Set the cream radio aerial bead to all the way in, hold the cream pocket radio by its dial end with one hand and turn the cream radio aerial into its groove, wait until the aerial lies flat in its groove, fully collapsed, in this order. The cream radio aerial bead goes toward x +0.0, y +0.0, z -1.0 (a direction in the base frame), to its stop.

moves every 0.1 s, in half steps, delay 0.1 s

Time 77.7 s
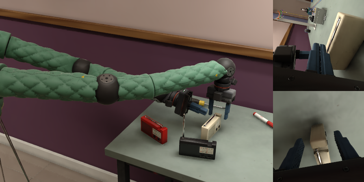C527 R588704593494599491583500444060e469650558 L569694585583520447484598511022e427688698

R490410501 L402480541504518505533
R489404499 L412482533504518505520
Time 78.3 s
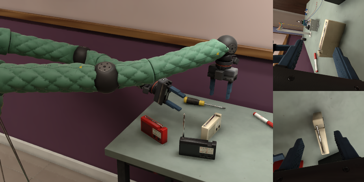C527 R588681592494599491583500444060e469639558 L549690594575524438481597515061e423683722

hold
R490496501
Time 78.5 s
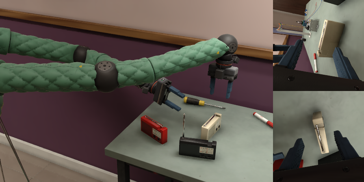C527 R588681592494599491583500444060e469639559 L549690594574524438481597515061e423682722

L494496502
R490496503
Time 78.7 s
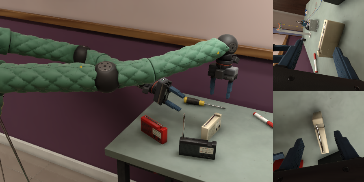C527 R588681592494599491582500443060e469639558 L549690594574524438481597515061e423682723

hold
hold
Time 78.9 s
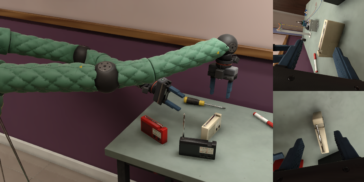C527 R588681593494599491583500444060e469639558 L549690594574524437481597515061e423682723

hold
hold
R490494501
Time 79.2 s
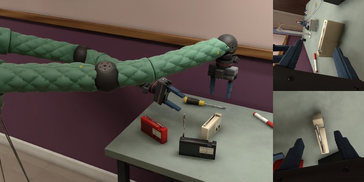C527 R588681593494599491583500443060e469639559 L549690594574524437481597515061e423682723

R488492502
hold
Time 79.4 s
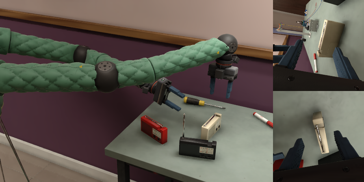C527 R588681593494599491582500443060e469639559 L549690594574524437481597515061e423682723

R490496501
hold
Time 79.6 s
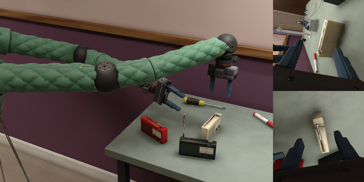C527 R588680593494599491582500443060e469639558 L549690594574524437481597515061e423682723

hold
hold
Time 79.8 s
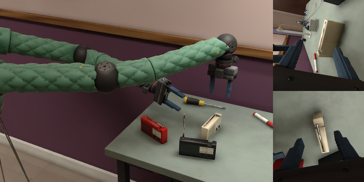C527 R588680593494599491583500443060e469639558 L549690594574524437481597515061e423682723

hold
hold
